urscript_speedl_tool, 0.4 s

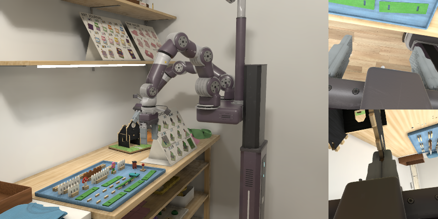R -197 366 2089, -47 71 -52, 74 0 -67, 5. L -70 349 1497, 0 100 0, 43 0 90, 94. Base. Camera 550, 0 14 99, 100 1 0

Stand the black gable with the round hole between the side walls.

speedl(in_tool([0.017, -0.001, 0.014, 0.00, 0.00, 0.00]), a=5) # right
rq_move(255) # right
speedl(in_tool([0.000, 0.000, 0.000, 0.00, 0.00, 0.00]), a=5) # left
rq_move(0) # left
set_base([0.000, 0.000, 0.000])
